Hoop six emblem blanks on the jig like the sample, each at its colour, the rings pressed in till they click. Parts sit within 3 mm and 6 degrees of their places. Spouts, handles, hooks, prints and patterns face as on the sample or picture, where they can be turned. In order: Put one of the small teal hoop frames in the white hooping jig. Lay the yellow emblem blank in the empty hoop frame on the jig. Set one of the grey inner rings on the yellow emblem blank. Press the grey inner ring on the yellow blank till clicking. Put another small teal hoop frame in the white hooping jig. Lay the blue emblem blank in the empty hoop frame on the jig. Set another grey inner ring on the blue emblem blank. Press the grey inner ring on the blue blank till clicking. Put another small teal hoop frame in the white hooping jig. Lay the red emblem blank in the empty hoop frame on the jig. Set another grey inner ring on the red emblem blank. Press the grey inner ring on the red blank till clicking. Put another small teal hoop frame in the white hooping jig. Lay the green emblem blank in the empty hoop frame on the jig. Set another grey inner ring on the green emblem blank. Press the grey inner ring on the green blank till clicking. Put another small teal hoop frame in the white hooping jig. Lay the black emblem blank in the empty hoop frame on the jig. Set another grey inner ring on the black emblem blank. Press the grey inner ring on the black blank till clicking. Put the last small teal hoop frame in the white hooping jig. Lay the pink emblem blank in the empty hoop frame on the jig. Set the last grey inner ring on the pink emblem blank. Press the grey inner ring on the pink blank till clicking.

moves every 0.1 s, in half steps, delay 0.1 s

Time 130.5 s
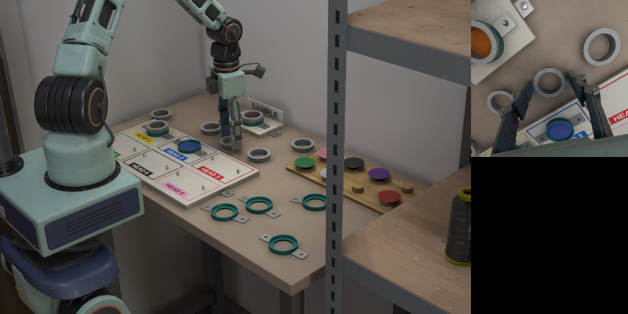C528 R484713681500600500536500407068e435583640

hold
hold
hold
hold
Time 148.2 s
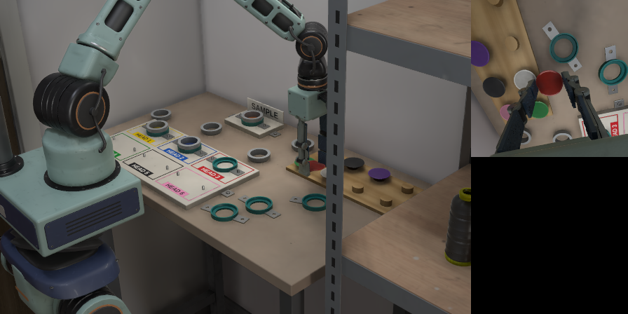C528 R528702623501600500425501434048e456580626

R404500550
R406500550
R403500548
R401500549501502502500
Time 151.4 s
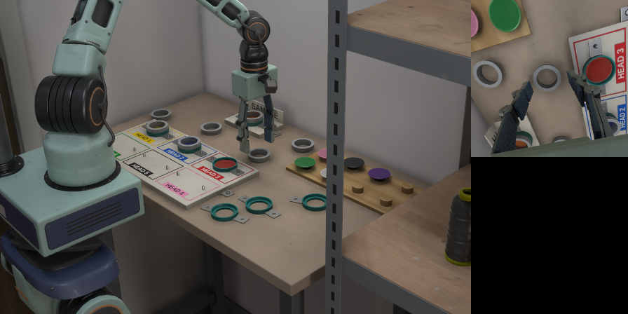C528 R500708662499600500425499434068e435583640

hold
hold
R500510500
R500520500
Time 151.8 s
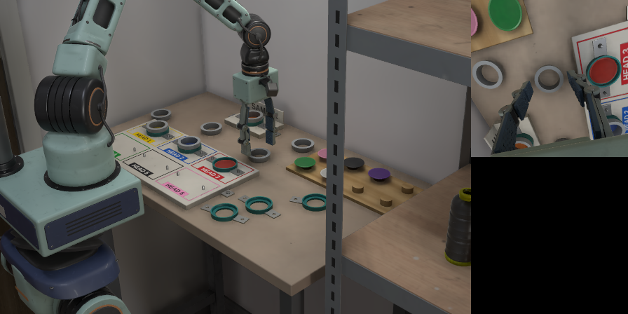C528 R501709662500600500425500434068e436583641

R500522500
R500518500
R500510500
R502504499
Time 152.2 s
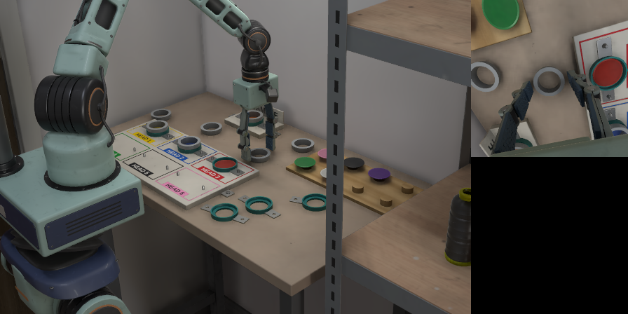C528 R500713662500600500425500434068e437585642

hold
R500502500500500500483
hold
hold
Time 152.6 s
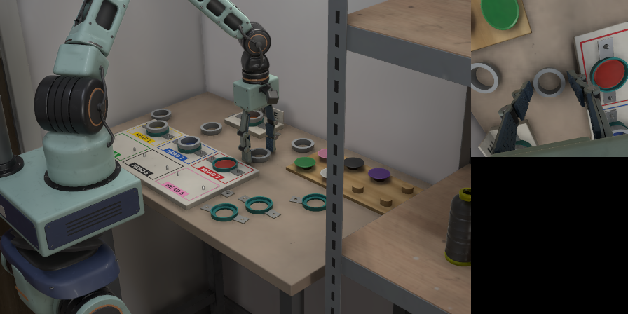C528 R501713662500600500425500434067e438586642

hold
hold
hold
R500484500
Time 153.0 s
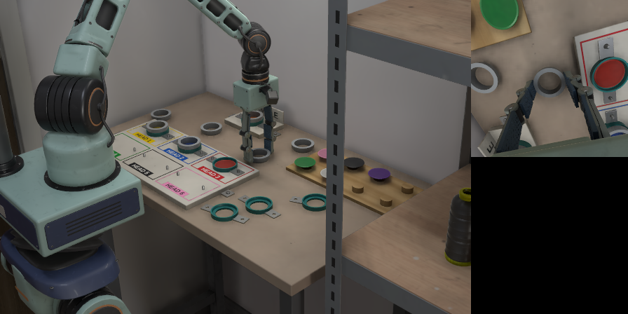C528 R501714662500600500425500434055e438586642

R498456499
R482438486
R456442468
R433460451
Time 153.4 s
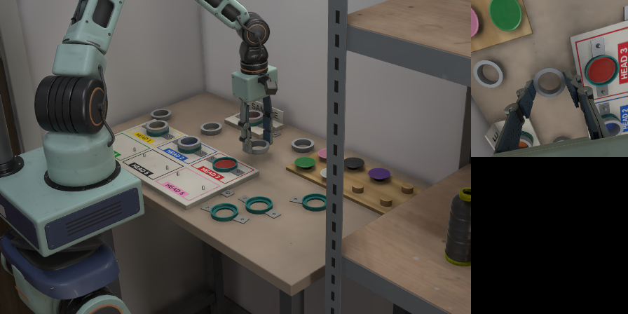C528 R499706661500600500425500434055e434581639

R418486441
R425510443e461468469
R446530460e480490493
R472530480e497502505
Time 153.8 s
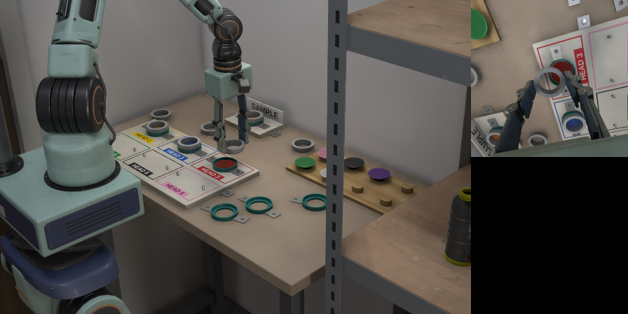C528 R484702650501600501425501434055e424570629

R492516492498500501500e503504503
hold
hold
hold
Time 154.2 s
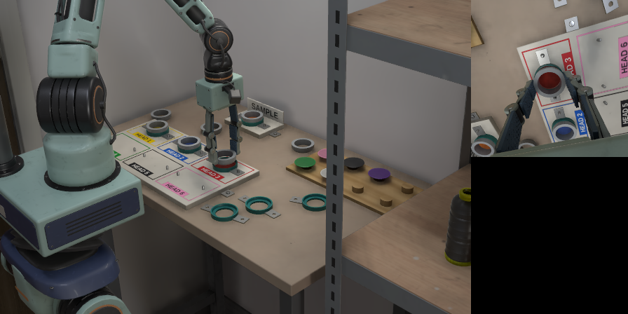C528 R480706647500600500425500434055e424570629

R501504502
R501510502
R501512502
R500510500
R500506500
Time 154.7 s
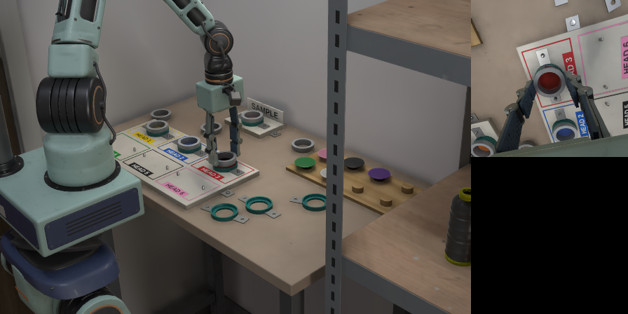C528 R480707647500600500425500434055e425571630

R500504500500500500510
R500502500500500500509
hold
hold
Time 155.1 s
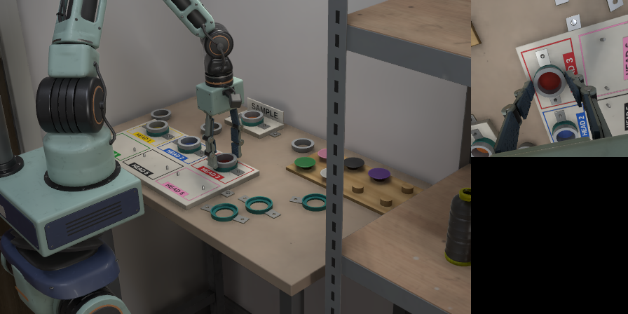C528 R480708647500600500425500434064e425572631

R500498500
R500488500
R500480500
R500484500
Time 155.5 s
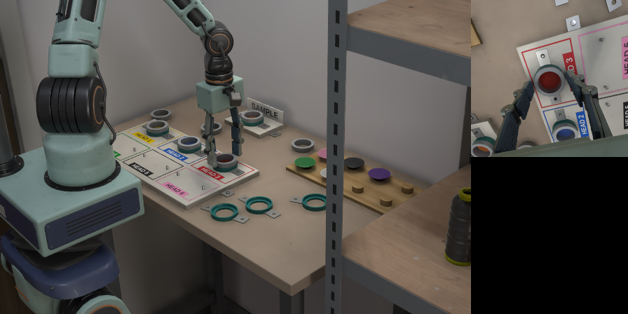C528 R480707647500600500425500434064e425571630

hold
hold
R500500500500500500472
hold
hold
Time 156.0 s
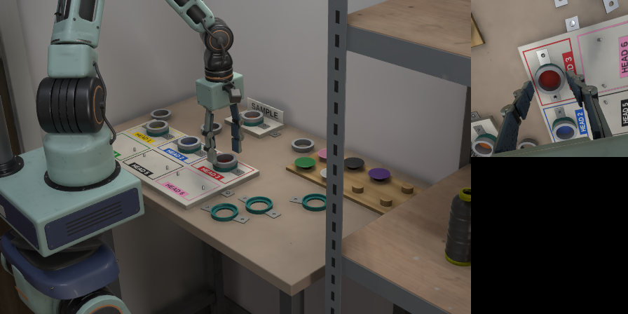C528 R480705647500600500425500434064e424570629

hold
hold
hold
hold
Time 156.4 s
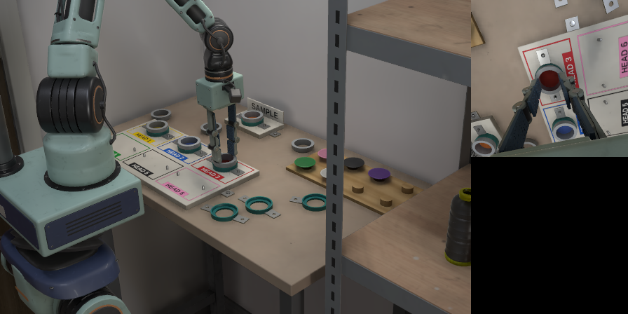C528 R480705647500600500425500434036e424570629

R500504500
R500512500
R500520500
R499528498
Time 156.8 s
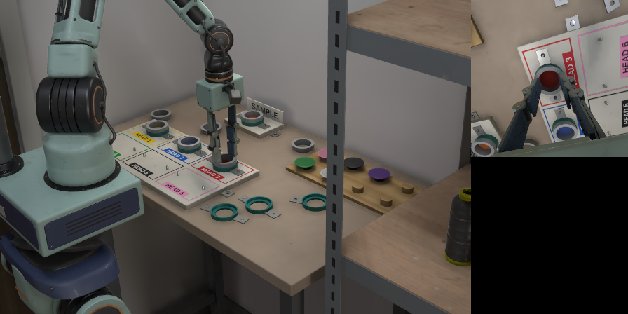C528 R480706647500600500425500434036e425570629

R499538498
R499544498
hold
hold
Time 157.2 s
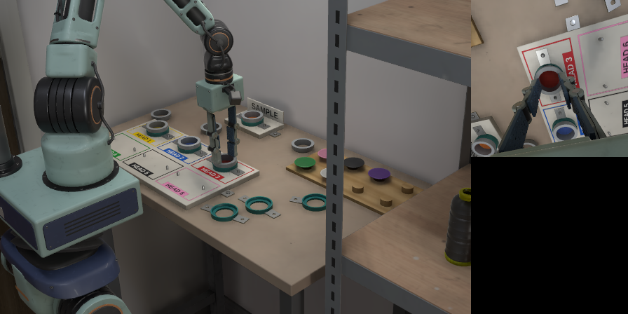C528 R480706647500600501425501434036e426571630

R499522498
R501502498
R511486489500496500500
R525476477499492498535
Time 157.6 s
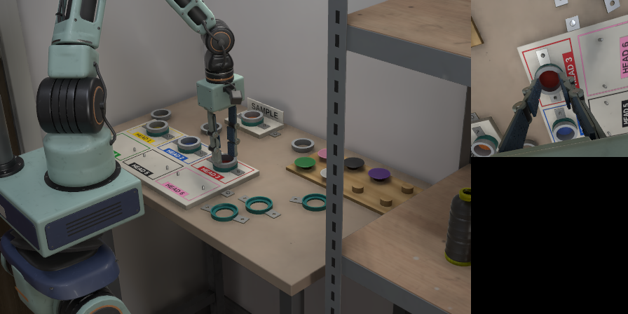C528 R481706647500600500425500434036e425571629

R551478458499488498500
R572488444500484500500
R584494434501482502500
R583498431500482500500
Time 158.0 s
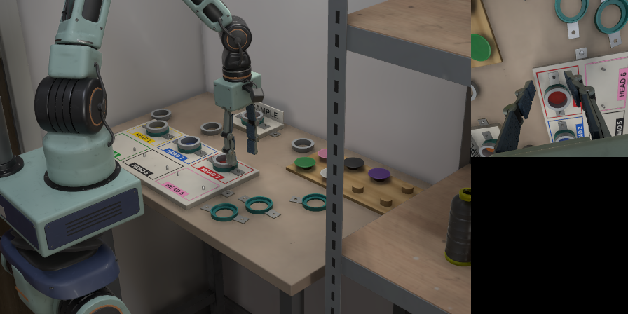C528 R493702637500600500432500427065e431569625

R583500431499482498500e560514490
R583500431499480498500
R584500432500480500500
R582502433500482500500
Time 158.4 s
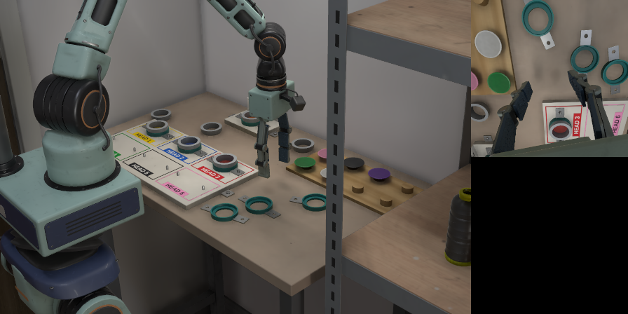C528 R511702622500600500443500417071e445571622

R582512433499482498500
R575522439498482499500
R554534455498486499500
R531540475499490498500
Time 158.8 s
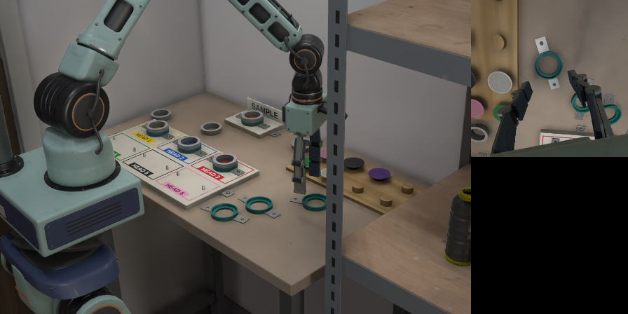C528 R528705608500600500455500411071e460577617

R510528491
hold
hold
R500500500
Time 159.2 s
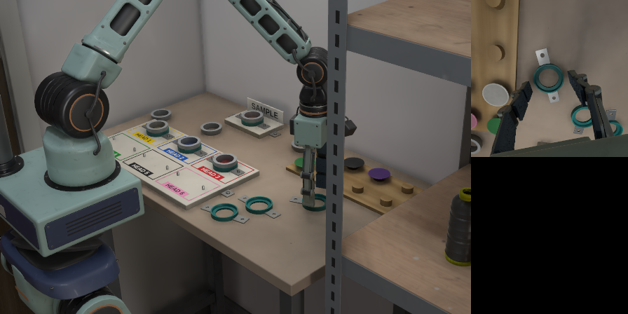C528 R530710606500600500458500409071e466581616

R502504499
R502512501500502500500
R502518501500504500500
R502518501500504500500
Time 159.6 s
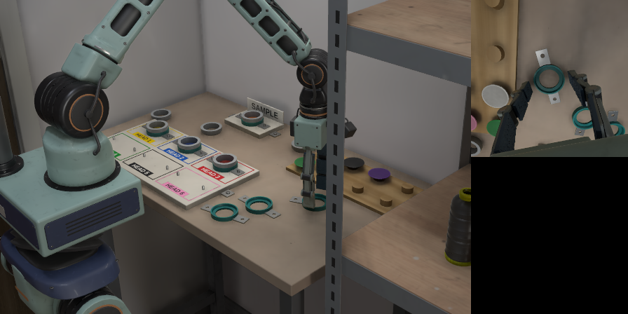C528 R530712606500600500457500410071e466582617

R500514500
R500510500
R500506500
hold
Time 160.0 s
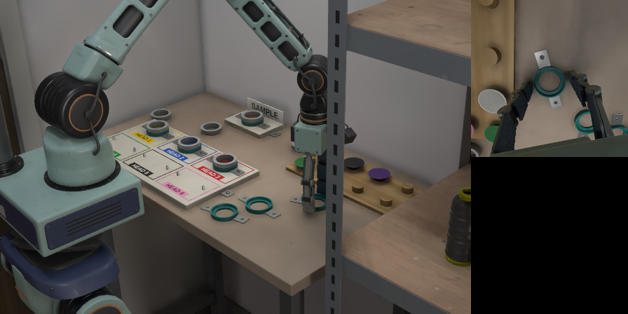C528 R531714606500600500456500410071e468583617

hold
R500500500500500500484
hold
hold
hold
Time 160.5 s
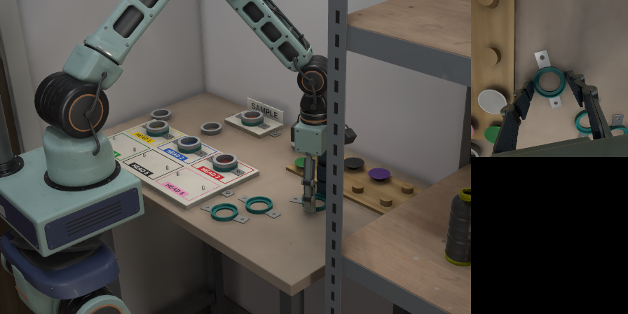C528 R531715606500600500456500410060e468584617

hold
hold
R500496500
R499472502
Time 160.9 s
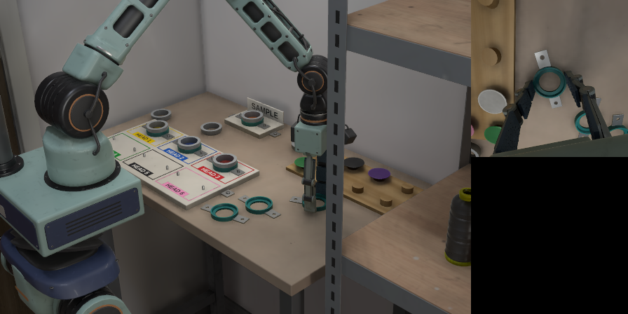C528 R531714606500600500456500410059e468584617

R491446504500502500500
R463440518500506500500
R434450532500508500500
R412470544500508500500e423460514
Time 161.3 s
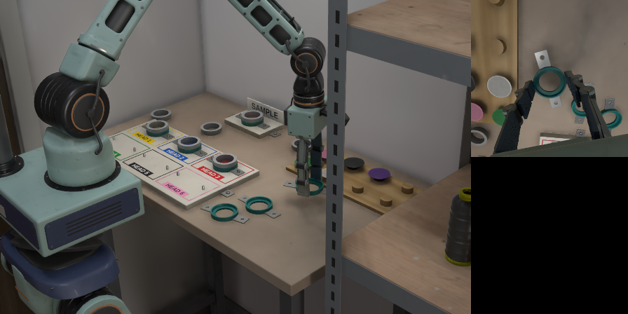C528 R525704609501600500453501412059e461577616

R404488550501508502500e425468516
R401498555499508502500e430472510
R402498553499510502500e433474505
R403500555501510502500e433478503
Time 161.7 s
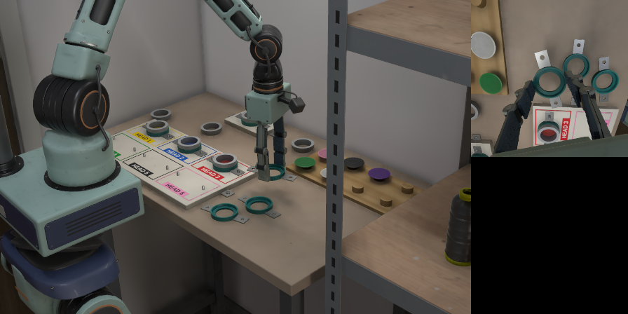C528 R504701620501600500448500415059e445569619

R403500557501508502500e434480501
R404500558501508502500e436482500
R404500558501510502500
R404500558500510500500
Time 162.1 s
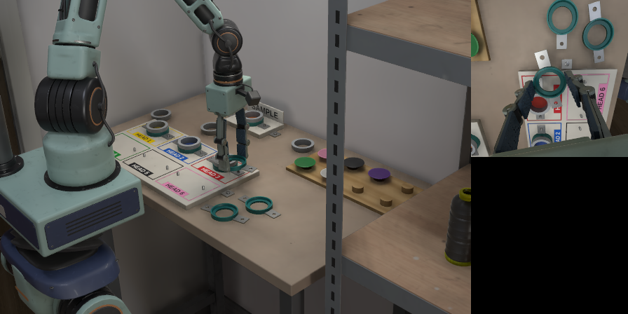C528 R483701632501600500442500419059e430565619

R402500561500508500500
R405500562502508501500
R407500564502508501500
R407500564501510502500
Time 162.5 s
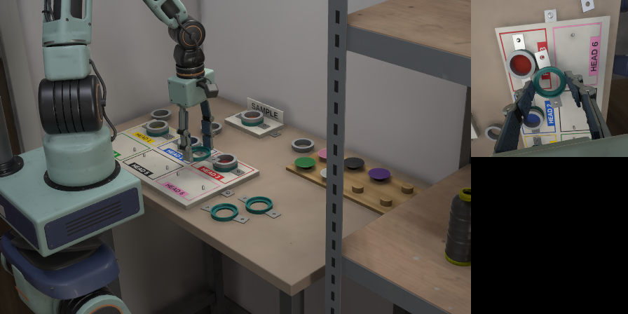C528 R462702646501600500437500423059e416563619

R406500566501510502500
R408500566502508501500
R410500565502508501500
R408500568501510502500e443516511
